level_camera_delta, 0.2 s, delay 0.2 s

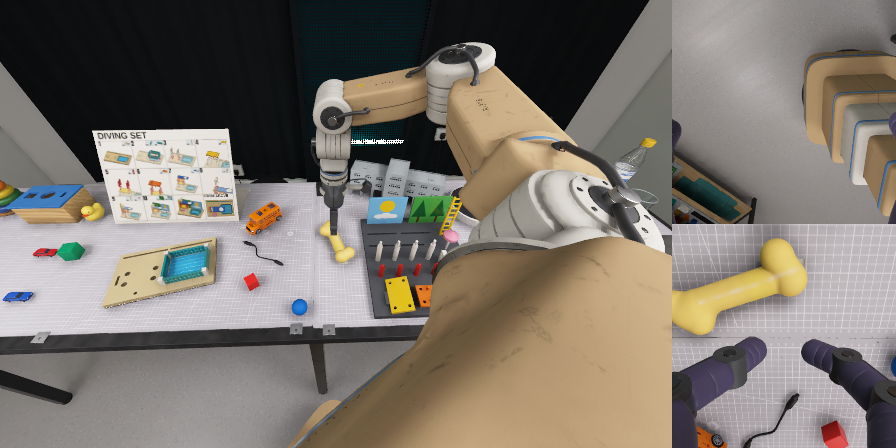R -5 483 477, 0 100 0, 0 0 -100, 21, tips 0 -19 146, 0 19 146. L -523 247 -108, 0 100 0, 64 0 76, 126, tips 0 75 146, 0 -74 147. Base. Head -50 45. Camera 1382, 0 71 71, 100 0 0

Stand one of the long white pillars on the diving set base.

R500499500500500500501t500500500i500500500 L500500500500500500500 B456474430 E501500
